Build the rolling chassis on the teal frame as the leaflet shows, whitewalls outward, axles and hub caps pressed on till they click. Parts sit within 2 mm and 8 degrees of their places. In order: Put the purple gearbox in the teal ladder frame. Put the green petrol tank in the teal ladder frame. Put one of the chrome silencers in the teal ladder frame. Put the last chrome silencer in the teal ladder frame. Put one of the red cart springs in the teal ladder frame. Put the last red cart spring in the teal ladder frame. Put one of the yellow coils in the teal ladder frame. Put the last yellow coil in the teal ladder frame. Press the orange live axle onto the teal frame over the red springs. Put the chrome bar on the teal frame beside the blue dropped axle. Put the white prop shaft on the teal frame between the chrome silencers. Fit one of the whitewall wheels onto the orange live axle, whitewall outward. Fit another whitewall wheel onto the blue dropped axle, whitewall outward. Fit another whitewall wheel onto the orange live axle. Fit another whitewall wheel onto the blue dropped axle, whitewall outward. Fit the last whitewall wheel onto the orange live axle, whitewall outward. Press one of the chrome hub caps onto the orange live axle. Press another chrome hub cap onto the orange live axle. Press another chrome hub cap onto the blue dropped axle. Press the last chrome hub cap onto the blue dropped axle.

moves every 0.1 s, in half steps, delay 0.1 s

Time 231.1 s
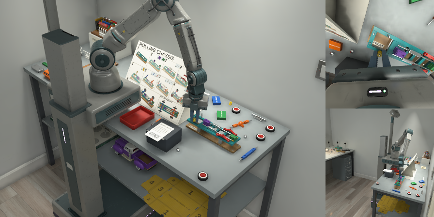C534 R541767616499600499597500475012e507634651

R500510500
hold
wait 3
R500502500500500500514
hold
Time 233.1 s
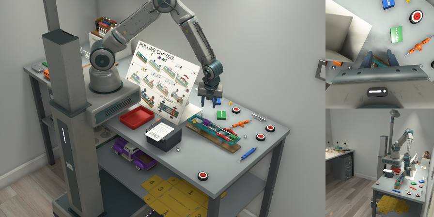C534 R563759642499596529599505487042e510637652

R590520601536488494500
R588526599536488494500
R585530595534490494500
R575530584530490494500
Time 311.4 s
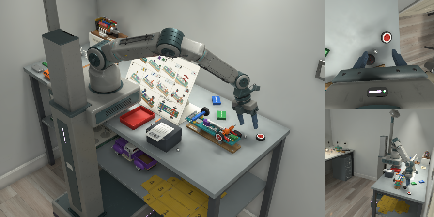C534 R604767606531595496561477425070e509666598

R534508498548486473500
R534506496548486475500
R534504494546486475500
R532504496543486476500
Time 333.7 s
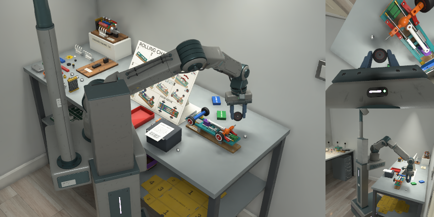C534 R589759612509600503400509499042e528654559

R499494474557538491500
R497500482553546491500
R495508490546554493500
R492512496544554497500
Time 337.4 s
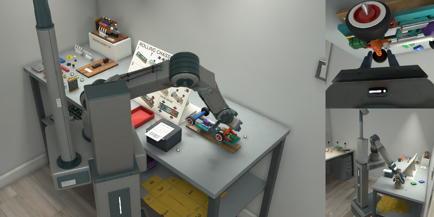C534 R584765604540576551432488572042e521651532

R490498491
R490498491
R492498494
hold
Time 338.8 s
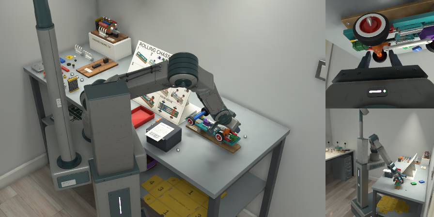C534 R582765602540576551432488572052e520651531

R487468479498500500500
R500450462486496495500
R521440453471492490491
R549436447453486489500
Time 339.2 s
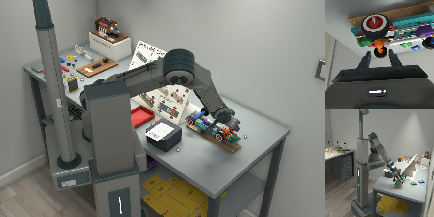C534 R582757596541578547430495571051e514641532

R565436446440482491500
R565444456434478492500
R556458467430478496500e497474614
R545472481430478498500e506494613
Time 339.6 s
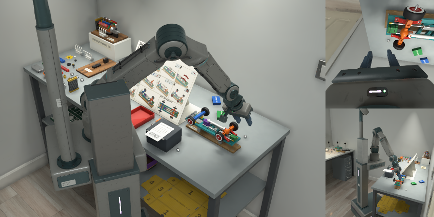C534 R594746586542589517421527555043e511631553

R541482490430476500500
R532490500430476506500
R526498505431478512500
R519508511433480518500
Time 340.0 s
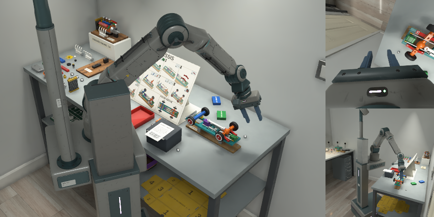C534 R602742584541589479413545522043e514635573

R515518519433480522500
R508534531432480526500
R500552542434482528500
R489572551442484529500
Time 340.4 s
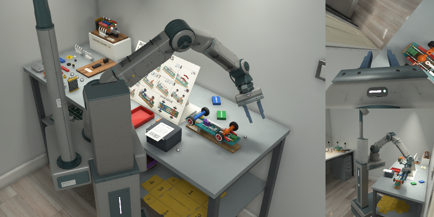C534 R605748590532574440405529486043e522653591

R481582557450488527500
R479576551461492524500
R482564543469494520500
R486546529479496513500
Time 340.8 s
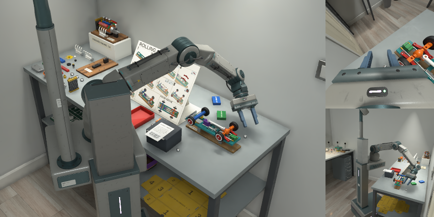C534 R601762600525559424404508474043e525678606

R489530519485498509500
R495514510
hold
hold
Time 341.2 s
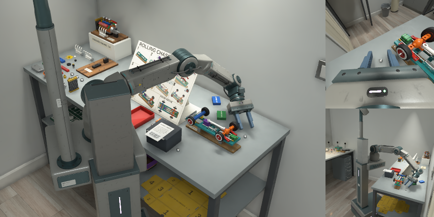C534 R599768604523553419404500472043e525686610

hold
hold
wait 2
R500516500
R498532502
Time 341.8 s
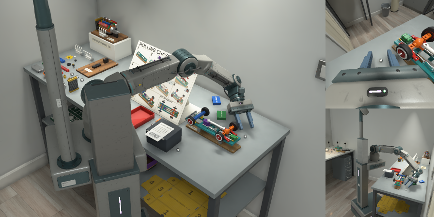C534 R599768604523554419404500472043e525687610

R498542502
R500542502
R500536500
R500526500
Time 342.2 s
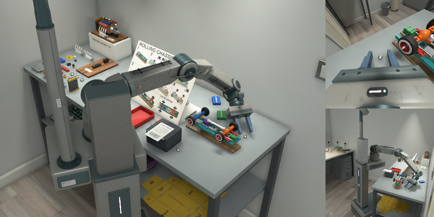C534 R599776604523554419404500473043e525695610

R500512500
R500504500
hold
R498500500500500500460
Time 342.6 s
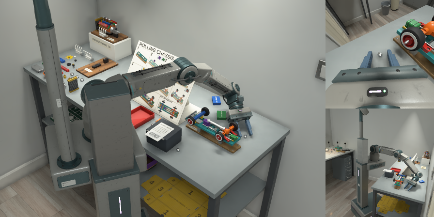C534 R599779604523554419404500472043e525696610

R498500500500500500460
R500500500500500500460
hold
R500500500
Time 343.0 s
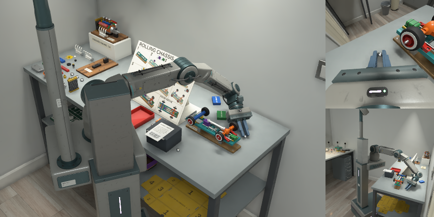C534 R599779604523553419404500472014e525696610

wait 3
R500480500500500502500
R498460502500498506500
R498454504497490520500
R494464504492480538500
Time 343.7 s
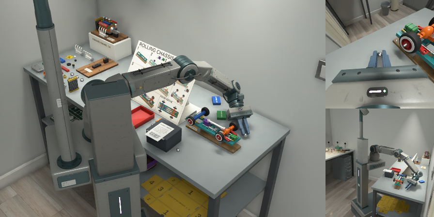C534 R599774604523554419404497471014e525691610

R494474506489472553500
R492482508488466561500
R492484508490464564500
R492486508492464564500
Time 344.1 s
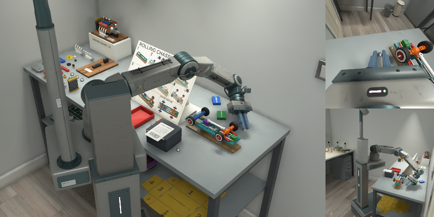C534 R597769606518556419421459454014e526688608

R492486508492464564500
R492486508492464564500
R492486508494462564500
R492486506494462564500
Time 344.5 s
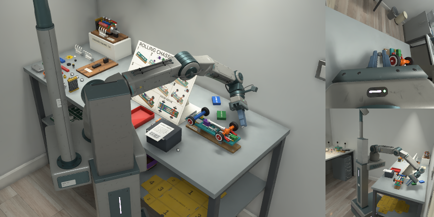C534 R595766607512558420462428442014e527688607

R492486508496462564500
R492486508496462562500
R492486508499462560500
R492486506499464558500
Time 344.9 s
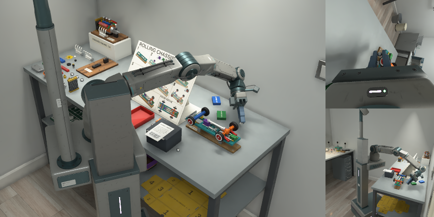C534 R594763609507560420514420441014e527688606

R490494503499468550500
R488502499500476540500
R484512491501486524500
R485518487501494510500
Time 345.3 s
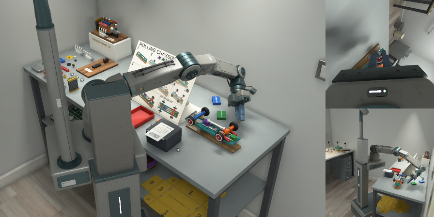C534 R591762609503561421551431448014e528687604

R490514491
R496506498500500500500
hold
hold
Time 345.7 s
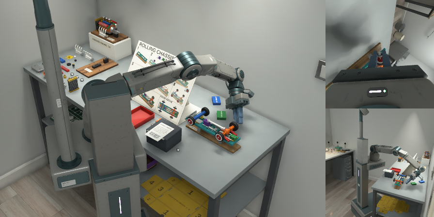C534 R590765608502562421553433449014e528686603

hold
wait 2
R496496498
R492496496
R492496494
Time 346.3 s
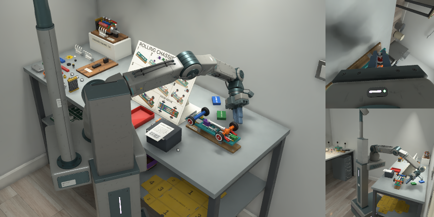C534 R589764607503562421553433449014e528685603

R492498494
R492500494
R492500494
R492500494
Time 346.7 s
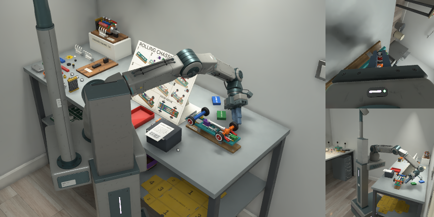C534 R587764606503562421553433449014e529682602

R492500492
hold
hold
R498500498498500502500
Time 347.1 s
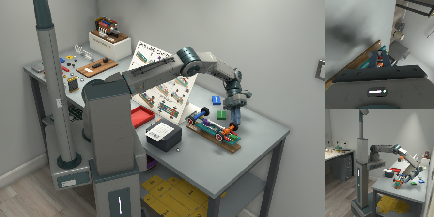C534 R587764605503562421553433449014e529680601

hold
hold
hold
R496502494500500500500
R493502488
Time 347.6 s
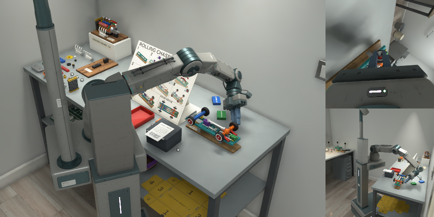C534 R587764605503561421554432449014e529681601

R489504483
R487504479
hold
R487504479
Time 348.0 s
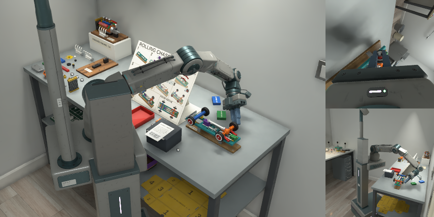C534 R587764605505562422554432450014e528678600

hold
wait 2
R491504483
R493502490
R496500494
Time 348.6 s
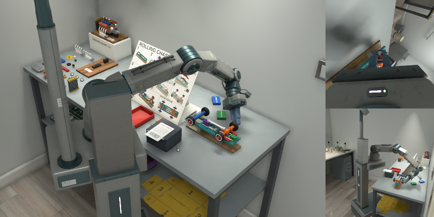C534 R587764605504562422554433449014e528679600

R500498498
R500498500
hold
hold
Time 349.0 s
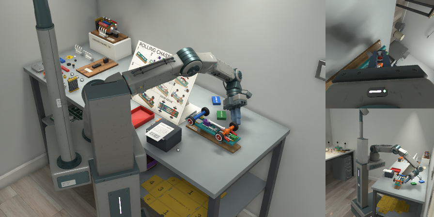C534 R587764605502562421554433449014e529681601

R500498500
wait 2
R500498500498500500513
hold
R500500500
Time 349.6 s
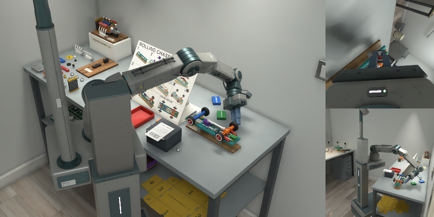C534 R587764605503561421554432450027e528681601

R500502498
hold
hold
hold
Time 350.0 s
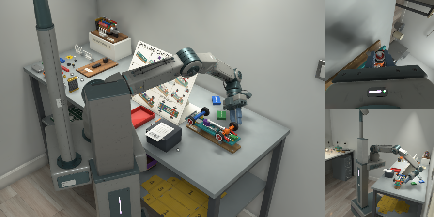C534 R587764605503561421554432450027e528681601

R500500500500500500473
hold
hold
hold
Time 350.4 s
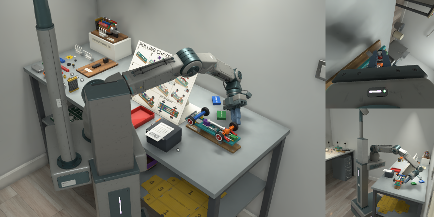C534 R587764605503561421554432450014e528681601

hold
hold
hold
R500498502
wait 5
R500498500500500500513
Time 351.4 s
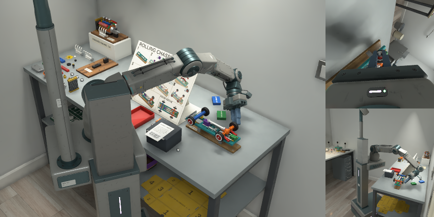C534 R587764605502561421554432450014e528681601

hold
R500500498
hold
hold
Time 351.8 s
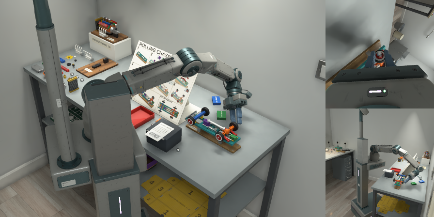C534 R587764605503561421554432450027e529681601

hold
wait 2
R499488516
R494476530502500500500
R472468536510500501500
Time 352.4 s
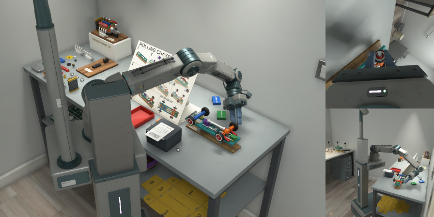C534 R587762607502561421554432450027e528681603

R444468533518500499516
R414470525530502500500
R393476518538502500500
R381478513540502502500
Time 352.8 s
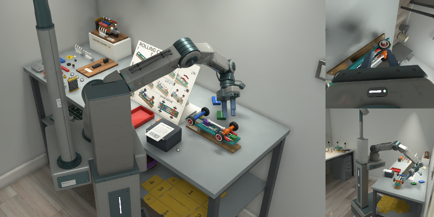C534 R573756613502573432554441439043e524659595

R379478513540502502500e462390428
R379476515542504502500e458400427
R379476515542504502500e450406429
R379476515542504502500
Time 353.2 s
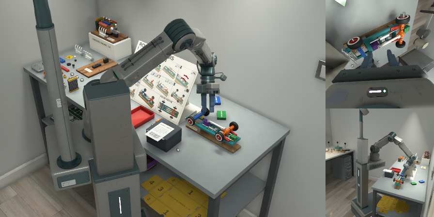C534 R549751616501590456553462424043e515637581

R379478517542504502500
R381486517542502502500
R385504515542502502500
R407542513534502504500
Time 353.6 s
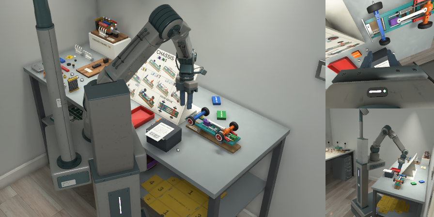C534 R524748619499599484552487416043e502623571

R437576510524502503500
R467588508
R488578503e538540542
R496556500e530534532
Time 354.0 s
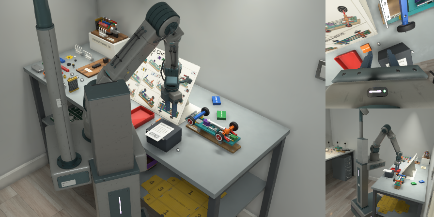C534 R512762620498600498551499414043e507628577

R500536498
R500518500
R500506500
hold
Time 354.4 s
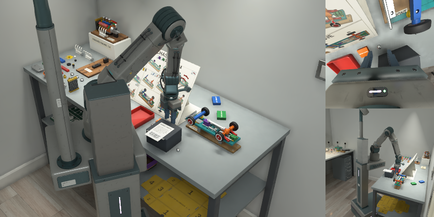C534 R512769620498600498551499414043e509631581

hold
hold
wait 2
R500516502
R500534502502500500500
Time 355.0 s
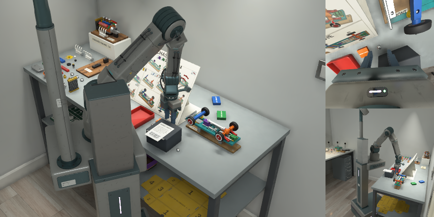C534 R512769620498600498551499414043e510632581

R500544502
R500542500
R500534500
R500526502
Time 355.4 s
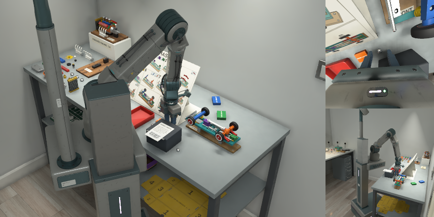C534 R512778620497600498551500414043e512637588

R500514500
hold
hold
hold
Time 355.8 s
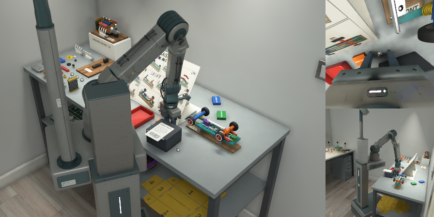C534 R512781620498600498551500414043e512638590

R500500500500500500460
R500500500500500500460
R500500500500500500460
hold
